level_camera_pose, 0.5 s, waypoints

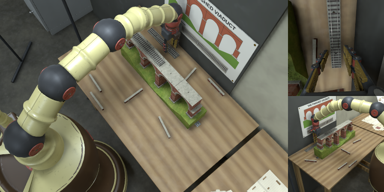R 104 1266 799, 1 100 1, 78 -1 63, 46. Base. Camera 1298, -2 93 38, 100 3 0
R526817450501600501578499563046 B500500500

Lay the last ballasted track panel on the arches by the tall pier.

R526819450501600501578498563046
